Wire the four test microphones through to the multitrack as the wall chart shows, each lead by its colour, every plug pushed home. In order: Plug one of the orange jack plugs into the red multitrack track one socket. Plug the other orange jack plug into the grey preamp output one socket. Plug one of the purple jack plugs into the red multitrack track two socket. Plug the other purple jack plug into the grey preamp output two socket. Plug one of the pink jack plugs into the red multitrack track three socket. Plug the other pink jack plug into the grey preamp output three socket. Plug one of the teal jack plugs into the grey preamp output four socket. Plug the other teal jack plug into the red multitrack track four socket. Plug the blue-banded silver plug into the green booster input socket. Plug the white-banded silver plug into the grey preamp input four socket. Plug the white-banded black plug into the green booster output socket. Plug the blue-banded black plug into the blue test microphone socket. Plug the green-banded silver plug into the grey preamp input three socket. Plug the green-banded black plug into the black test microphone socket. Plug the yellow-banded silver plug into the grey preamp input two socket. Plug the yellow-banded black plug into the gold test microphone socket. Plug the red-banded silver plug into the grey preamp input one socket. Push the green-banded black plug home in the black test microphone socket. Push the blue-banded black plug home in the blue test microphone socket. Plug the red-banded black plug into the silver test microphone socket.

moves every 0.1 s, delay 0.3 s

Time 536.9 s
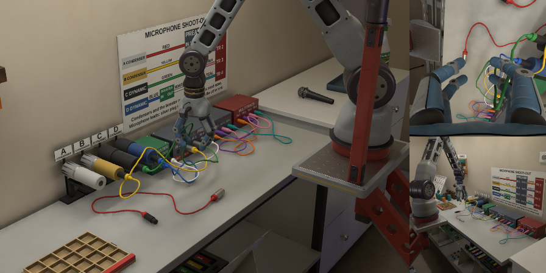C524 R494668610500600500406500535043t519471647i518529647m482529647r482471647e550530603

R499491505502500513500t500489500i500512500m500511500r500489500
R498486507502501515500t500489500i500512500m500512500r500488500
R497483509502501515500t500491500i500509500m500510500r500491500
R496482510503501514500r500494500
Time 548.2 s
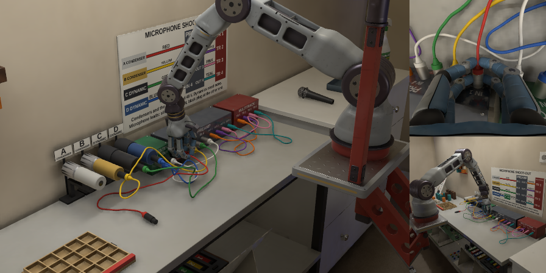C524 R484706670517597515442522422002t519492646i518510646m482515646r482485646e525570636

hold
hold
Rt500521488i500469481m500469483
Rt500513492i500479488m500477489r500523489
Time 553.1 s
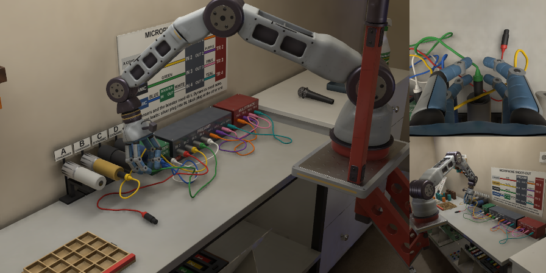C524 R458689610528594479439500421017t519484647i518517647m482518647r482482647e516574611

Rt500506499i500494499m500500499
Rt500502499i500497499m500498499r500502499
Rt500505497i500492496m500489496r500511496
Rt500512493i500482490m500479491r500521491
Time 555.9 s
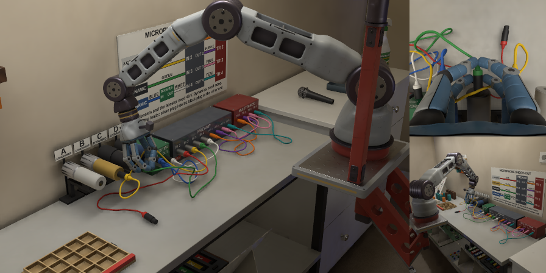C524 R456689612528593478439500421000t519493646i518508646m482516647r482484647e515577611

hold
Ri500501500
hold
R503500498
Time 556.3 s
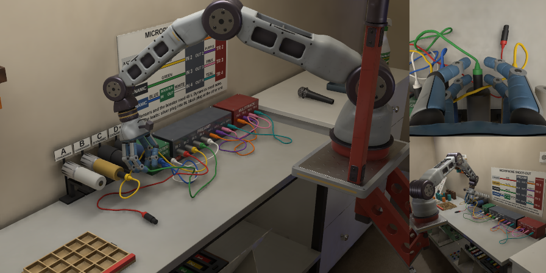C524 R456688612528594479439500421023t519480646i518519647m482519646r482480647e515577612

R506501496r500501500
R509500493
R511501491
R511500491
R508500493
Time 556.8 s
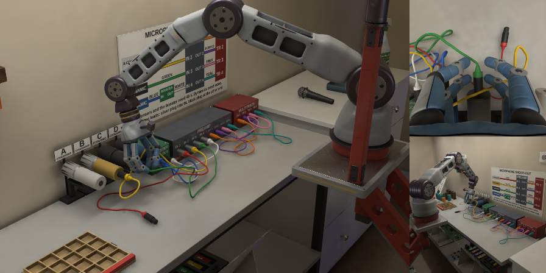C524 R457689611528594479439500421024t519480646i518520647m482520646r482480647e515575611

R505500496
hold
hold
hold
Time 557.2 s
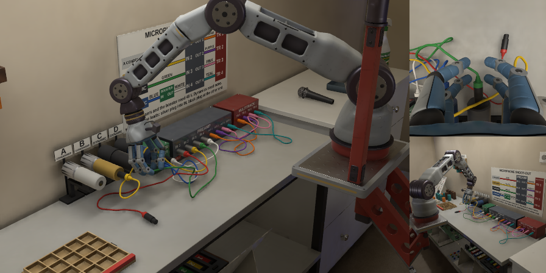C524 R461689608528594479439500421024t519480646i518520647m482520646r482480647e517572609

Rt500502500i500496500m500497500r500504500
Rt500504500i500495500m500495500r500505500
Ri500495500r500506500
Rt500504500i500494500m500495500r500506500
Rt500504500i500495500m500495500r500506500
Rt500504501i500494500m500495500r500506500
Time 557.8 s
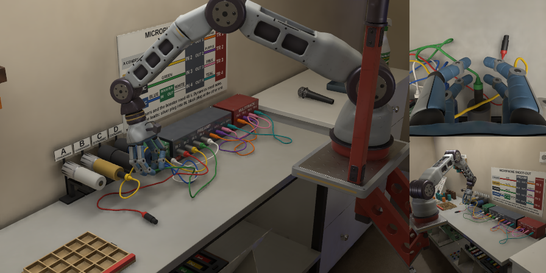C524 R462689607528594479439500421020t519482646i518517647m482517647r482483647e517571609

Rt500504501i500494500m500495500r500506500
Rt500505500i500494500m500498500r500501499
Rt500506500i500495500m500500499
Rt500506500
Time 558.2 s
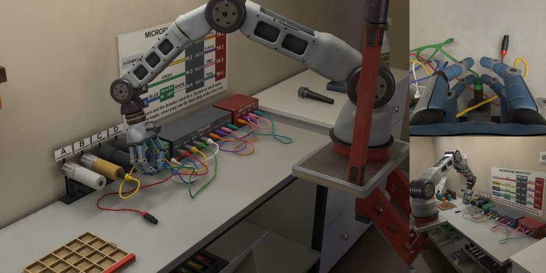C524 R462689607528594479439500421007t519487647i518510647m482512647r482489647e517571609

Rt500502499i500496498m500494498r500506498
Rt500505497i500490495m500489497r500511496
Rt500502498i500494497m500493498r500508498
Rt500506497i500490495m500488496r500512495
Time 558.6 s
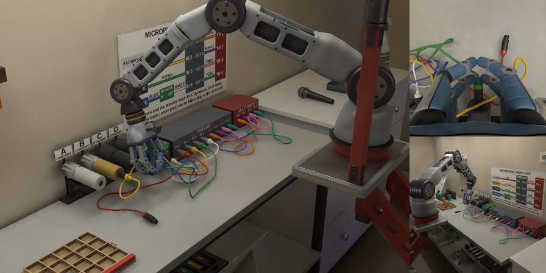C524 R462689607528594479439500421000t519493647i518506648m482512647r482489647e517571609

Rt500517491i500475486m500474486r500527486
R499500501t500526484i500464474m500462475r500539474
R498500502t499527483i500463472m500460473r500540472
R496499503m500461473
R493499505
R492499507t500526483
R492499507
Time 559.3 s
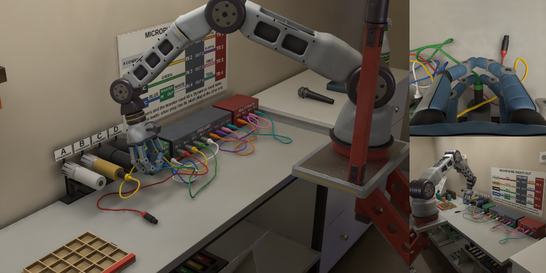C524 R462689607528593478439500421000t519494646i518503646m482509646r482491647e517572609

hold
R492498506
hold
hold
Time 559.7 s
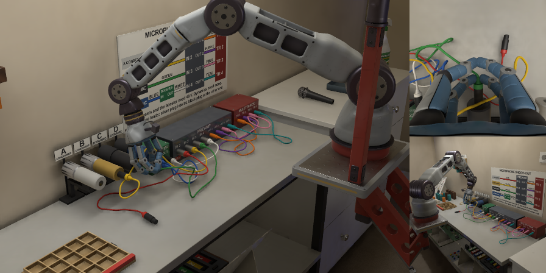C524 R461689608529593478439501421000t518494646i518504646m482509646r482491647e516573610

R495496503
R498495502
R499495500r500535474
R500493499i500463472m500466475
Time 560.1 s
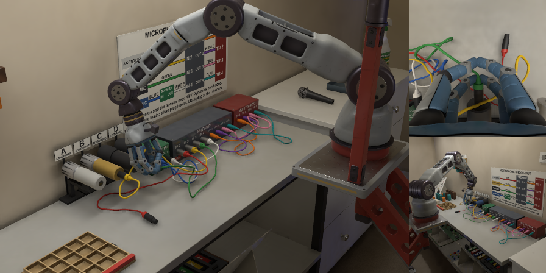C524 R461690608530593478439501421000t518494646i518504646m482507646r482495646e516574610

Rr500533475
R500494500
hold
hold
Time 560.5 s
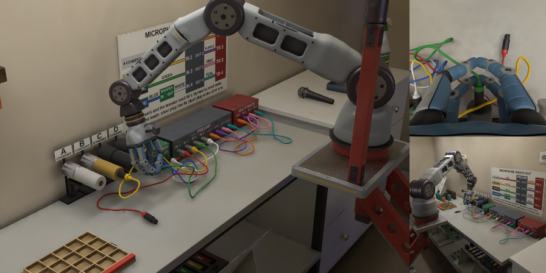C524 R461690608529593478439500421000t518494646i518504646m482505645r482498645e516573610

Rt500523486i500467476m500469478r500529479
Rt500509494i500484489m500485490r500512491
Rt500492500i500507499m500507499r500491500
Rt500486501i500516501m500516502r500482502
Rm500518502r500481502
Rt500493501i500511502m500514502r500485502
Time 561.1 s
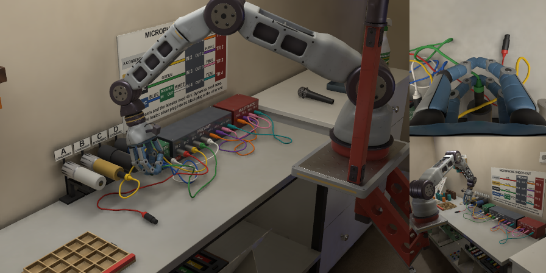C524 R462690608529593478439500421000t519493645i518504645m482504645r482498644e516573610

Rm500505501r500495501
Rm500499500r500501500
hold
hold
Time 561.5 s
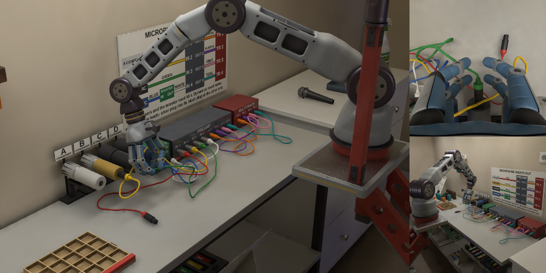C524 R461688608528594478439500421022t519480647i518518646m482521647r482479646e517572609

R500498500
R500493500
R501488500
R501483501
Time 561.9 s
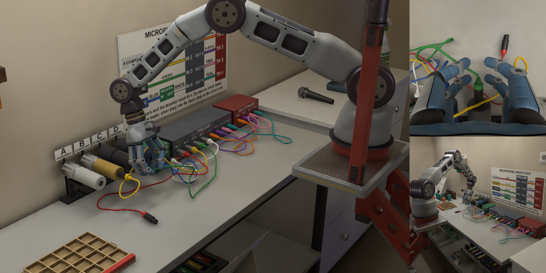C524 R461689608528594479439500421023t519480647i518519647m482520647r482480646e517572609

R504482506
R510485513
R515490519
R517496522
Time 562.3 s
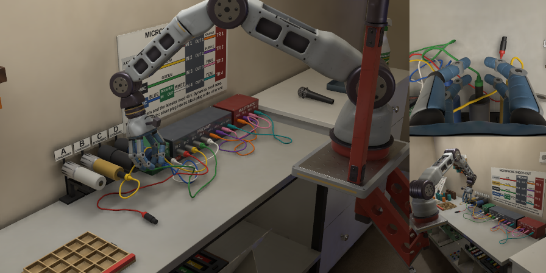C524 R462682609528594479439500421024t519480647i518519647m482520647r482480646e519567610

R517502523
R516507521
R512512516500500500500
R507516508
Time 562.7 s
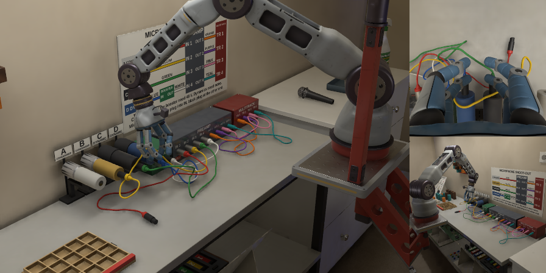C524 R468680616528594478438500421024t519480647i518519647m482520647r482480646e522563613

R503517503
R501515501
R500509500
R500504500
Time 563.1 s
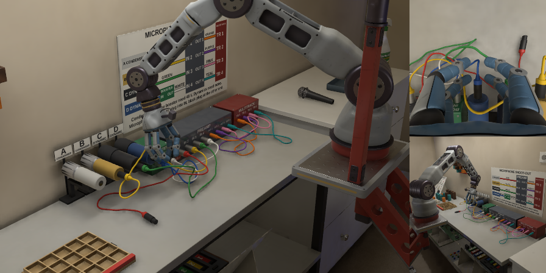C524 R472686622528594478438500421024t519480647i518519647m482520647r482480646e522564618

hold
hold
hold
Rt500503500i500496500m500496500r500503500
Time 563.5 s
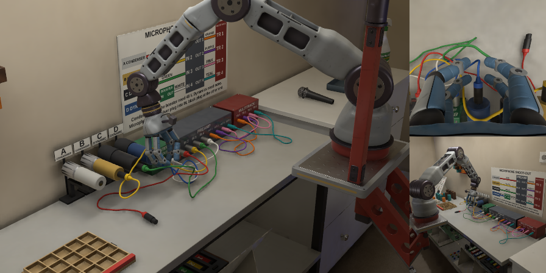C524 R472688622528594478438500421024t519480647i518519647m482520647r482480646e521566618

Rt500505500i500495500m500495500r500505500
Rt500505500i500495500m500495500
Rt500505500i500495500m500495500r500505500
Rt500505500i500495500m500495500r500505500
Rt500505500i500495500m500495500r500505500
Rt500505500i500495500m500494500r500505500
